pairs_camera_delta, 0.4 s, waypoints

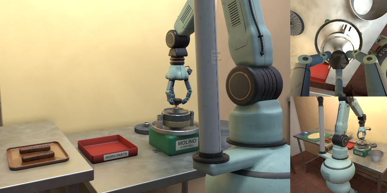R 129 17 1192, 0 98 18, 31 17 -94, 41, tips 0 -28 145, 25 13 146, -24 15 145. Base. Camera 1232, 1 -98 -18

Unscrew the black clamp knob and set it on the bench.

position x=+0 y=-10 z=-2 rotation rx=+0.0 ry=+0.3 rz=+0.1 grip=-14 thumb thumb_x=+0 thumb_y=+25 thumb_z=-12 index index_x=-32 index_y=-18 index_z=-20 middle middle_x=+31 middle_y=-19 middle_z=-20 | base forward=+0 left=+0 turn_left=+0.0
